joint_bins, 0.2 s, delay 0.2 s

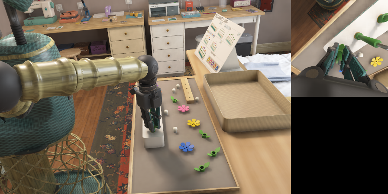R joints 144 55 39 125 111 72 -71, 589 -284 94, 2 -1 -100, 82 57 1, 16. Torso joints 506. Base. Camera 616 -1110 673, -4 87 -49, 100 0 -9

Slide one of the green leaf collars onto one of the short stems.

128 128 128 128 128 128 128 74 128 128 128 128
